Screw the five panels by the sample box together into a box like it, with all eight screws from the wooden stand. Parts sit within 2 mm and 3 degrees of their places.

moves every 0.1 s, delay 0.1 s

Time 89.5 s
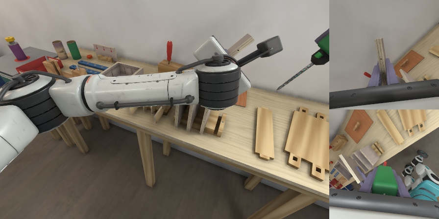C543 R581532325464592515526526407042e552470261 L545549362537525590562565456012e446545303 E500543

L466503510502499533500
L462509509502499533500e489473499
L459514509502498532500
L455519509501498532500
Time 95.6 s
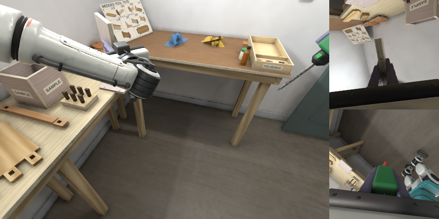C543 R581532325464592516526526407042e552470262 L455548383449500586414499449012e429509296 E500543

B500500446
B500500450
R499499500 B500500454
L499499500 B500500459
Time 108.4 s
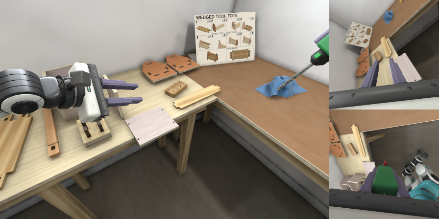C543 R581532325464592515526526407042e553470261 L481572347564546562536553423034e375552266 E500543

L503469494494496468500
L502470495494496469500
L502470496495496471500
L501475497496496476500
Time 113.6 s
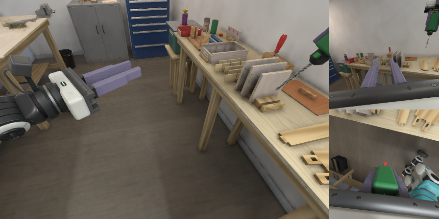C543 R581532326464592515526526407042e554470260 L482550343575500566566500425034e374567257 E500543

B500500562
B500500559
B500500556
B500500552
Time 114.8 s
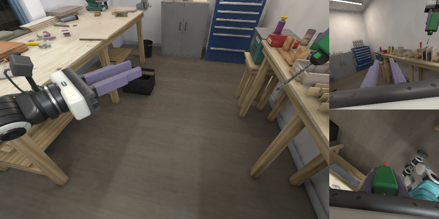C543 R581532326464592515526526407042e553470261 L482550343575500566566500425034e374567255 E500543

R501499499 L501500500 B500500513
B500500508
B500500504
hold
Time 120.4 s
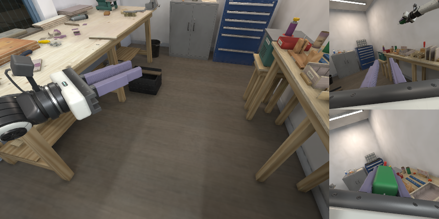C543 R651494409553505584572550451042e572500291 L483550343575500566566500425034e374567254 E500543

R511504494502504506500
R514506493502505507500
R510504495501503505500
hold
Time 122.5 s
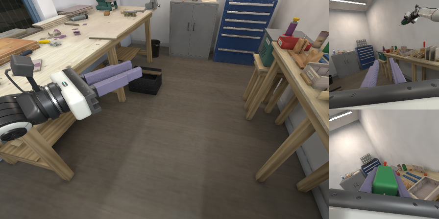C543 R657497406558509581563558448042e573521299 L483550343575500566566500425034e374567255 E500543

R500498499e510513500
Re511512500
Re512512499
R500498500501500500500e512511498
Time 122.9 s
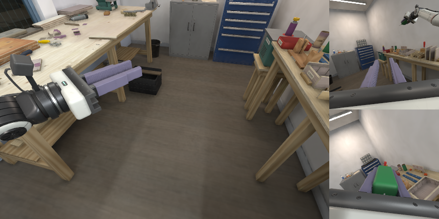C543 R657497406558509581563557448042e577527299 L483550343575500566566500425034e374567255 E500543

Re515509498
Re515508497
Re514507496
hold
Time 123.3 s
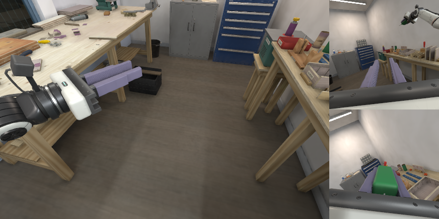C543 R657497406558509581563558448042e583531298 L483550343575500566566500425034e374567254 E500543

hold
R500498499500500500500
hold
hold
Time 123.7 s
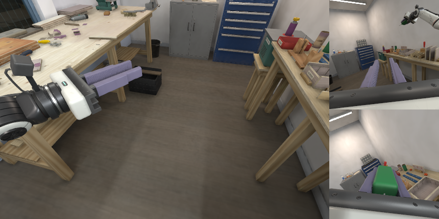C543 R657497406558509581563558449042e585532298 L483550343575500566566500425034e374567255 E500543

R486497496501495503500
R471495493503489507500e492518504
R458493491505485510500e489521504 Le500499500
R450492489506482512500
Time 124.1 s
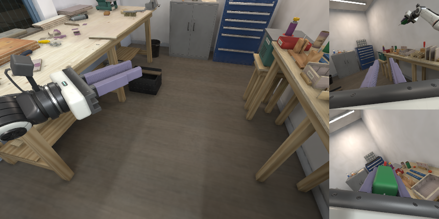C543 R651496405551510586564562455042e583536299 L483550343575500566566500425034e374567254 E500543

R445492487506479513500
R444491486506479514500
R444492485506479513500
R443493485505479512500
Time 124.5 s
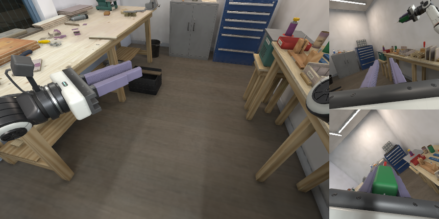C543 R628493399522508597560578480042e576543300 L483550343575500566566500425034e374567255 E500543

R443494484505478512500
R443495482505478511500
R444497481504479509500
R444499480504479508500
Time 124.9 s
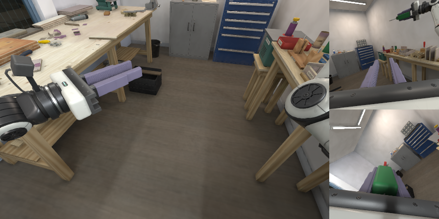C543 R604490392490500599548588505042e569547301 L483550343575500566566500425034e374567255 E500543

R445503478503479506500e480507500
R448508476502480503500e480508499
R452516475501482497500
R459526474500484491500
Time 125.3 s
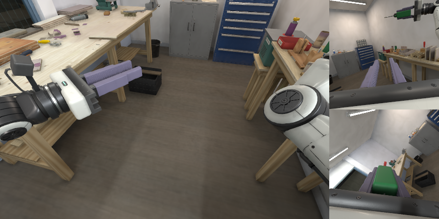C543 R580491383461493592536591522042e560551301 L483550343575500566566500425034e374567255 E500543

R473538474498490482500
R488546476497496474500
R499549477495498470500e529528491
R503548477492499470500e545528487
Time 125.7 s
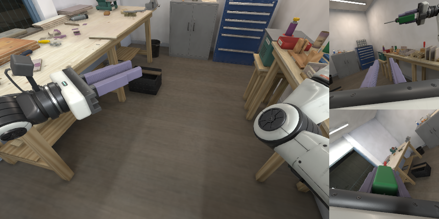C543 R568507372448507585554580526042e560561299 L483550343575500566566500425034e374567255 E500543

R504544475488500470500e554520485
R503539473486500471500e556507485
R502532472483500473500e563491484
R502526472481500476500e573472480
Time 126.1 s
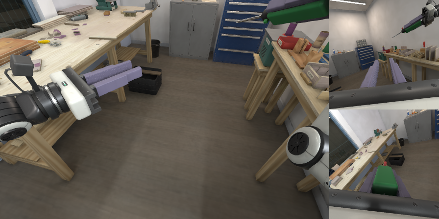C543 R569525361460542581584551516042e581569292 L483550343575500566566500425034e373567255 E500543

R503520472479500479500e572454477
R504516471478500481500e558440478
R505513472479501483500e541438480
R505511474480502485500e526441483 Le500500500
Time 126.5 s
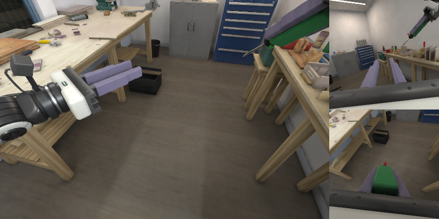C543 R569534351477571566596526505042e609551283 L483550343575500566566500425034e373567255 E500543

R505508477482502487500e515448486
R504505482487502490500e507458489
R503502488492501493500e503474493
R502500494e501489497
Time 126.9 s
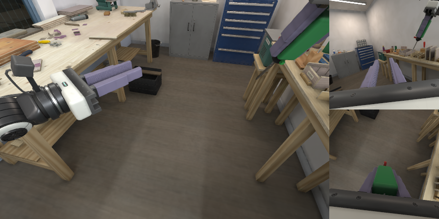C543 R571539339498591542600503499042e616529277 L483550343575500566566500425034e374567255 E500543

Re500496499
hold
hold
hold
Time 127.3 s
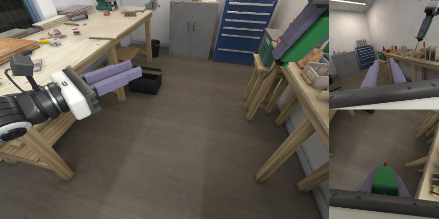C543 R571539338501592539600500498042e616526276 L483550343575500566566500425034e373567255 E500543

hold
Re503492495
Re506486490
R500498499500500500500e506481487
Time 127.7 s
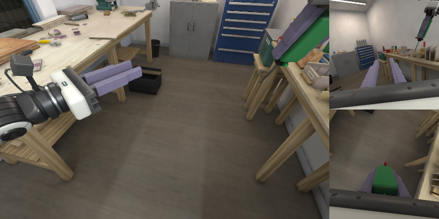C543 R571540338501592539600500498042e617525276 L483550343575500566566500425034e373567255 E500543

Re506481486
R500499500e505480486
Re504480486
Re502481487
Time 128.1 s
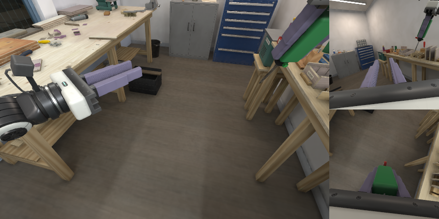C543 R571540338501592539600500498042e619517270 L483550343575500566566500425034e373567255 E500543

Re501482487
Re500481487
Re499481487
Re498481487
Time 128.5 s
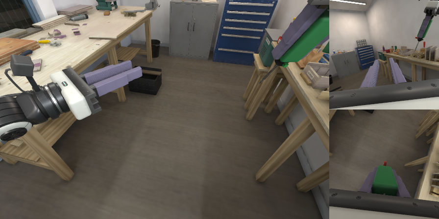C543 R571540338501592539600500498042e620508264 L483550343575500566566500425034e374567255 E500543

Re497480487
Re496480487
Re494480487
Re493480487
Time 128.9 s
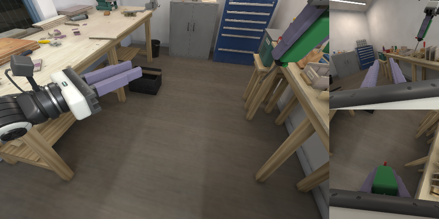C543 R571540338501592539600500498042e619500258 L483550343575500566566500425034e373567255 E500543

Re494485491
hold
hold
hold
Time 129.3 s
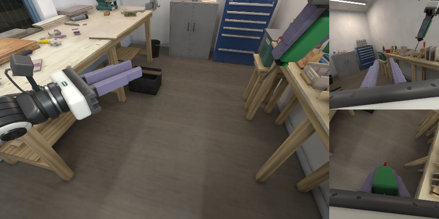C543 R571540338501592539600500498042e617494254 L483550343575500566566500425034e374567255 E500543

B502500497
B506500489
B511500479
B517500469
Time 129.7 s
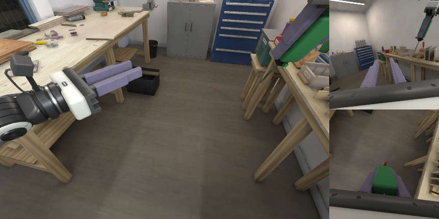C543 R571539338501592539600500498042e617494255 L483550343575500566566500425034e373567253 E500543

R501500500 L501500501 B522499460
R501499500 B526499452
R502499500 B530498444
L501500500 B534498437
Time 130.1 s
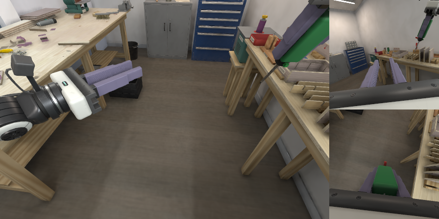C543 R571540338501592539600500498042e617494254 L483550344575500566566500425034e374567255 E500543

B537498432
R500500500499501500500 B539497427
R500499499 B540497424
R501499499500500500500 B541497422
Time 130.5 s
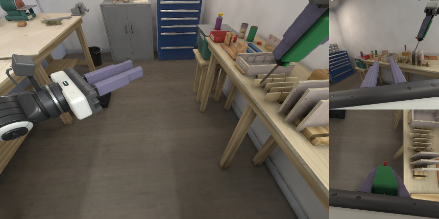C543 R572539338501592539600500498042e617494254 L483550344575500566566500425034e374567255 E500543

B542497421
B542497421
B541497423
B540497426
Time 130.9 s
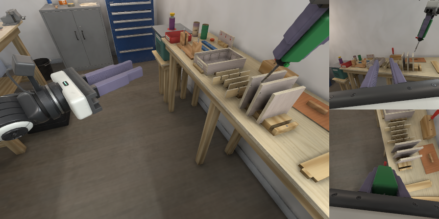C543 R572540337501592539600500498042e616494255 L483550344575500566566500425034e373567249 E500543

B538497431
B534498436
B530499442
B527499450
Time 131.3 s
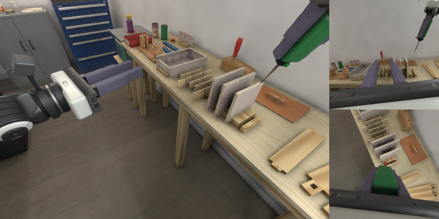C543 R572540337501592539600500498042e617494254 L483550343575500566566500425034e374567255 E500543

B523499458
R499499500 B518499467
L499500499 B512500476
R499498499 B507500486
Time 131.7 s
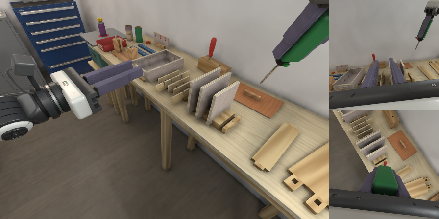C543 R572540338501592539600500498042e616494254 L483550343575500566566500425034e373567253 E500543

R498498499 L498499498
R499499500
hold
L500500500
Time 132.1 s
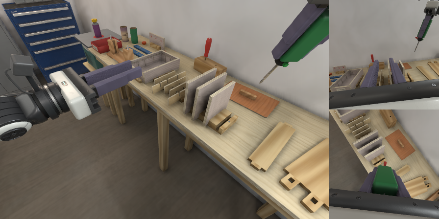C543 R571540338501592539600500498042e617494255 L483550343575500566566500425034e374567255 E500543

hold
hold
hold
L509509502
L520519504
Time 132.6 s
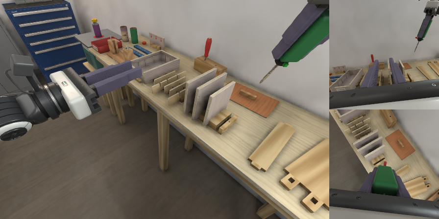C543 R571540338501592539600500498042e617494255 L483550343575500566566500425034e374567255 E500543

L528528507
L534532507500501500500
L536535508
L537536508
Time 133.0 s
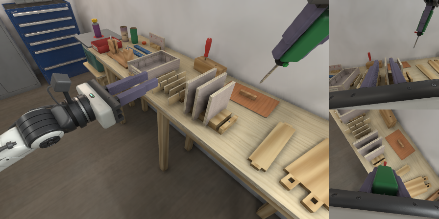C543 R571540338501592539600500498042e617494254 L492559346575500566566500425034e384581260 E500543

L537536508
L537535507
L537536507
L537536508500501500500
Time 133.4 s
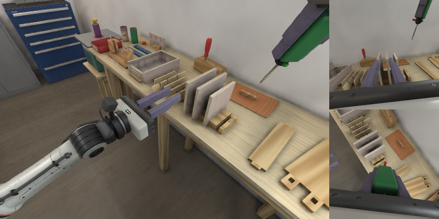C543 R571540338501592539600500498042e617494255 L511577350576500565565500424034e401595262 E500543

L537535508
L536535508
L535534507
L531531507
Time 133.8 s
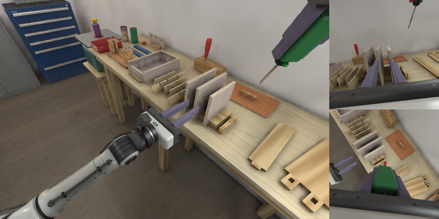C543 R571540338501592539600500498042e617494254 L526591352576500564564500424034e418603263 E500543

L524523505
L516515503499501500500
L507507501
L501502500500500500500
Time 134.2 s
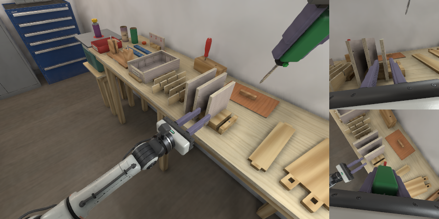C543 R571540338501592539600500498042e617494254 L538603355577500564564500423034e430605263 E500543

hold
hold
hold
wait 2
L508499508
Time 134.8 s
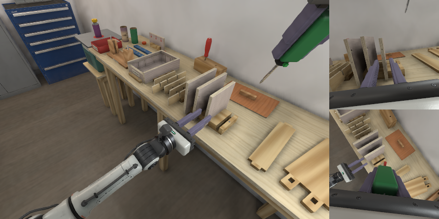C543 R571540338501592539600500498042e617494255 L539604355577500564564500423034e430605263 E500543

L517499516
L522499519
L522500518
L522500518
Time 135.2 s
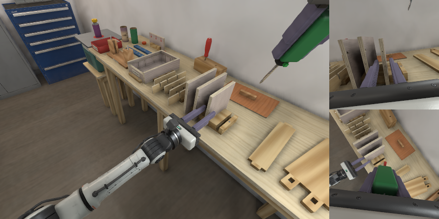C543 R571540338501592539600500498042e617494254 L544604360577500564564500423034e437603268 E500543

L521500518
L518500516
L514500512
L508500506
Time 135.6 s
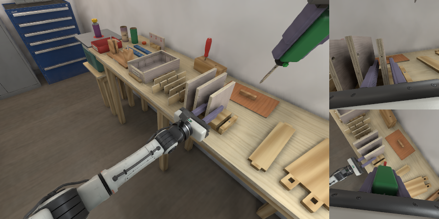C543 R571540338501592539600500498042e617494254 L555604369577500564564500423034e447597275 E500543

L502500502
hold
hold
L500500500500500500466
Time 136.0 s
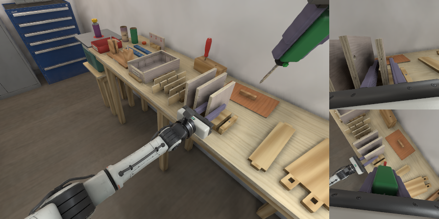C543 R571540338501592539600500498042e617494255 L557604370577500564564500423034e450596276 E500543

hold
hold
hold
hold
hold
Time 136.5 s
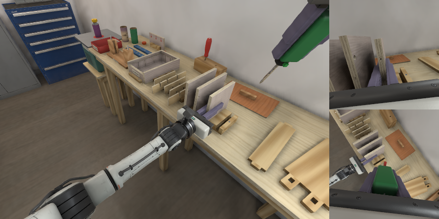C543 R571540338501592539600500498042e617494255 L557604370577500564564500423012e450596276 E500543

L500498500
L500487499
L500474499500500501500
L499465498
L497461497
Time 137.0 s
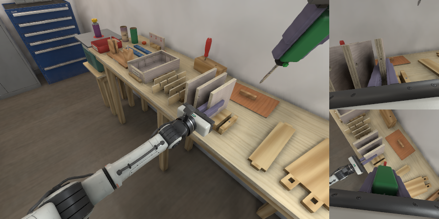C543 R571540338501592539600500498042e617494254 L557600370577500564564500423012e448595277 E500543

L495455496
L493448494500500498500
L488448492499502495500
L481453490499504490500
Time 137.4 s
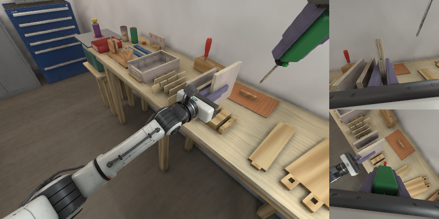C543 R571540338501592539600500498042e617494254 L555579368577501564564500423012e444593280 E500543

L472468487498508481500
L464483485496511473500
L458491485494512469500
L456492487494512469500
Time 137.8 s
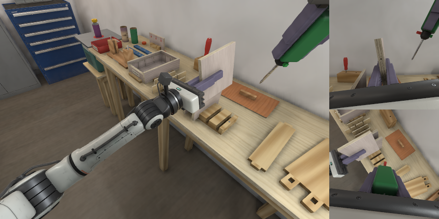C543 R571540338501592539600500498042e617494254 L543564363581483556553480417012e429591281 E500543

L455493490494510469500
L454494492493508468500
L454496495492507468500
L453496499491505468500
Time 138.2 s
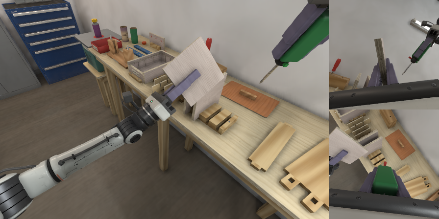C543 R571540338501592539600500498042e617494254 L523561358573451547523453415012e416590278 E500543

L453497503490503468500
L453499505490502468500
L453500507489500468500
L453501509488500469500
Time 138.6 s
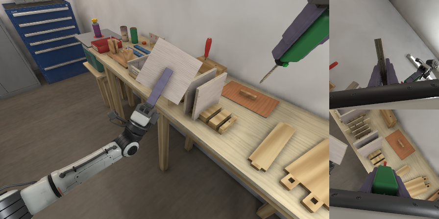C543 R571540338501592539600500498042e617494254 L503560359547429553491437423012e417596272 E500543

L453502510487500469500
L453502511487499469500
L453502512487499469500
L453502512488499469500
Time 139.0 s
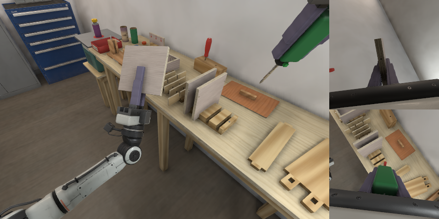C543 R571540338501592539600500498042e617494254 L485560363517427566464433435012e422603264 E500543

L453501512488499469500e511509487
L453500513488499469500e512508489
L452498514488499469500e514507492
L452497514488498469500e517505495
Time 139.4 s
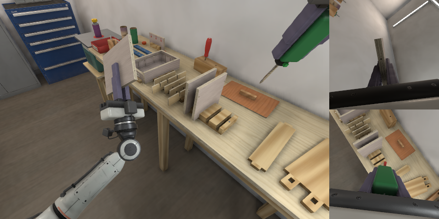C543 R571540338501592539600500498042e617494254 L461561370480444581432448448012e427607258 E500543

L451495515489498470500e519501501
L452495515490498470500e518498508
L454495514490498471500e515494516
L460495513491499473500e511490521
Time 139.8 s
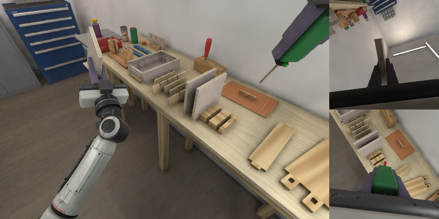C543 R571540338501592539600500498042e617494254 L439559377459474588415476453012e434608258 E500543

L471496510493499479500
L481497507495499487500
L490499503498499494500
L497500500500500498500
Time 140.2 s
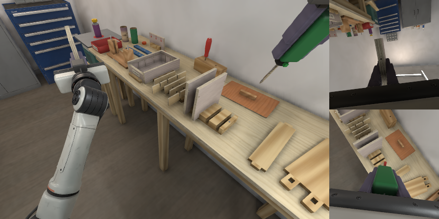C543 R571540338501592539600500498042e617494254 L426558382453499588412498453012e438604266 E500543

hold
L500499500
hold
B496500503
B489500509
